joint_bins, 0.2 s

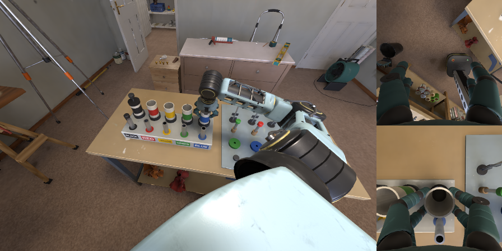R joints 12 68 -12 130 52 -103 172, 415 -362 146, 25 -25 -93, -70 -71 0, 32, tips 19 -24 130, 19 24 131, -19 27 131, -19 -26 131. L joints -16 130 20 98 -52 85 -71, 442 361 323, 0 0 -100, 0 -100 0, 112, tips 19 66 131, 19 -66 131, -19 -66 131, -19 66 131. Torso joints 717. Base. Head -35 52. Camera 114 -44 590, 50 -36 -79, -58 -81 0

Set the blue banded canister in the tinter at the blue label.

128 128 128 128 128 128 128 41 128 119 131 128 141 133 128 142 134 128 113 133 128 128 128 128 128 128 128 255 128 128 128 128 128 128 128 128 128 128 128 128 128 128 128 128 128 128
